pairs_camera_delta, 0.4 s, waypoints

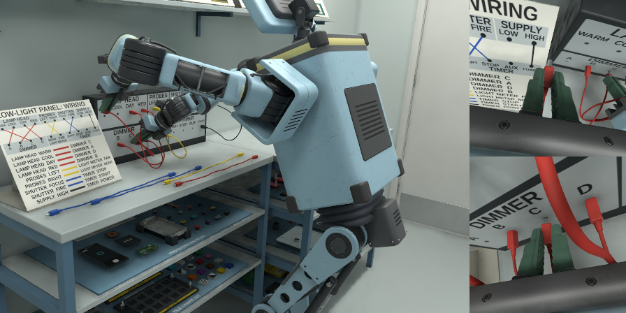R -354 -57 1636, -77 50 40, 53 14 84, 11. L -409 -154 1433, -53 64 56, 59 -20 79, 11. Base. Camera 1338, 5 -96 -27

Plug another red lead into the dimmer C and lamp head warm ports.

R: position x=-9 y=-2 z=+8 grip=-11 | L: position x=+0 y=+0 z=+0 grip=-11 | base forward=+0 left=+0 turn_left=+0.0
